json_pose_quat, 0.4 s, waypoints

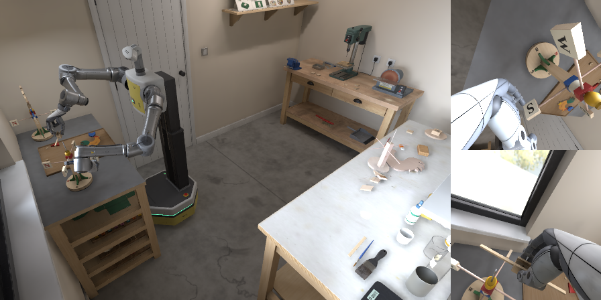R 676 116 1219, 8 15 -99, 91 -43 0, 17, tips 16 35 134, 25 68 135, 7 68 135, -11 47 60. L 580 276 1077, -46 -89 2, 2 1 100, 42, tips 13 -11 130, 16 -91 131, 7 -47 80, -11 -43 71. Base. Camera 796 1778 2081, -53 -61 -59, -76 65 0
{"right": {"position": [0.676, 0.116, 1.219], "rotation": [0.045, -0.841, -0.534, -0.074], "gripper": 0.017, "thumb": [0.016, 0.035, 0.134], "index": [0.025, 0.068, 0.135], "middle": [0.007, 0.068, 0.135], "ring": [-0.011, 0.047, 0.060]}, "left": {"position": [0.580, 0.276, 1.077], "rotation": [0.691, 0.682, -0.162, -0.173], "gripper": 0.042, "thumb": [0.013, -0.011, 0.130], "index": [0.016, -0.091, 0.131], "middle": [0.007, -0.047, 0.080], "ring": [-0.011, -0.043, 0.071]}, "base": [0.000, 0.000, 0.000]}

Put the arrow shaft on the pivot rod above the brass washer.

{"right": {"position": [0.680, 0.169, 1.230], "rotation": [0.042, -0.848, -0.523, -0.079], "gripper": 0.002, "thumb": [0.016, 0.051, 0.129], "index": [0.024, 0.061, 0.133], "middle": [0.006, 0.059, 0.131], "ring": [-0.011, 0.046, 0.060]}, "left": {"rotation": [0.691, 0.683, -0.162, -0.173], "thumb": [0.012, -0.012, 0.130]}}
